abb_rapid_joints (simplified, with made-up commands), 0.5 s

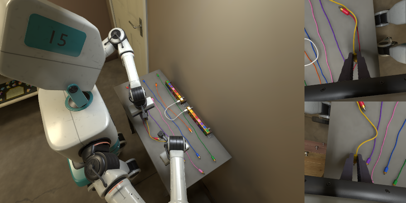R joints 114 77 -118 135 -94 80 -36, 337 -303 873, 9 0 -100, 100 5 9, 11. L joints 110 6 -108 115 -83 68 11, 323 -23 874, 9 -1 -100, -99 7 -9, 11. Torso joints 315. Base. Camera 140 -423 1693, 29 49 -82, 86 -51 0
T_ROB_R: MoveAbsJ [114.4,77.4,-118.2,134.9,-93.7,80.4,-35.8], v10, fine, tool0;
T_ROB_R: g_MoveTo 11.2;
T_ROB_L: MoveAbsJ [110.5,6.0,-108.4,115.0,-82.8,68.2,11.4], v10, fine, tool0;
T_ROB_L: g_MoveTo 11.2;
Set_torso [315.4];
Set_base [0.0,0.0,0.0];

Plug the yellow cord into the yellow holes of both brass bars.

T_ROB_R: MoveAbsJ [108.8,62.8,-113.1,122.9,-90.1,65.9,-73.7], v300, fine, tool0;
T_ROB_R: g_MoveTo 0.0;
T_ROB_L: MoveAbsJ [108.0,19.0,-110.0,111.3,-89.7,61.1,-42.7], v200, fine, tool0;
T_ROB_L: g_MoveTo 0.0;
Set_base [0.2,0.0,0.0];
